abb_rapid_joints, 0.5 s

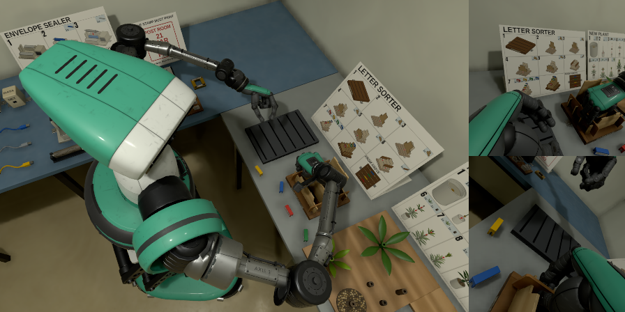R joints 73 45 -81 90 103 -49 -55, 518 -85 68, 9 7 -99, 10 99 8, 0, tips 15 39 124, 23 52 125, 6 53 126, -10 43 56, -22 42 51. L joints 79 75 -84 121 90 -27 47, 472 115 193, -11 -70 -70, -99 16 0, 19, tips 15 -30 124, 24 -64 125, 6 -64 126, -10 -41 66, -21 -39 59. Torso joints 243. Base. Camera 86 -406 1058, 21 44 -87, 89 -46 -2
T_ROB_R: MoveAbsJ [73.1,45.5,-81.3,89.7,103.0,-49.2,-54.5], vmax, fine, tool0;
T_ROB_R: g_MoveTo 0.0;
T_ROB_R: Set_thumb [15.2,39.0,123.8];
T_ROB_R: Set_index [23.2,52.0,125.4];
T_ROB_R: Set_middle [5.8,53.1,125.7];
T_ROB_R: Set_ring [-10.4,42.9,56.1];
T_ROB_R: Set_little [-22.1,41.8,51.0];
T_ROB_L: MoveAbsJ [78.7,74.5,-84.3,120.7,89.8,-26.6,46.6], vmax, fine, tool0;
T_ROB_L: g_MoveTo 19.0;
T_ROB_L: Set_thumb [14.8,-29.7,124.3];
T_ROB_L: Set_index [23.5,-63.7,125.5];
T_ROB_L: Set_middle [6.2,-63.7,125.7];
T_ROB_L: Set_ring [-10.1,-40.8,66.2];
T_ROB_L: Set_little [-21.1,-39.4,59.3];
Set_torso [243.2];
Set_base [0.0,0.0,0.0];

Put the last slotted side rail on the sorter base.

T_ROB_R: MoveAbsJ [71.4,45.6,-81.2,89.6,102.3,-47.0,-56.2], vmax, fine, tool0;
T_ROB_R: Set_thumb [16.7,44.0,122.3];
T_ROB_R: Set_index [22.7,48.5,124.4];
T_ROB_R: Set_middle [5.8,50.6,124.7];
T_ROB_R: Set_ring [-10.7,42.4,55.7];
T_ROB_R: Set_little [-21.7,41.8,50.9];
T_ROB_L: g_MoveTo 18.8;
T_ROB_L: Set_thumb [15.0,-29.7,124.3];
T_ROB_L: Set_index [23.5,-63.4,125.5];
T_ROB_L: Set_ring [-10.2,-40.8,66.3];
T_ROB_L: Set_little [-20.7,-39.4,59.3];
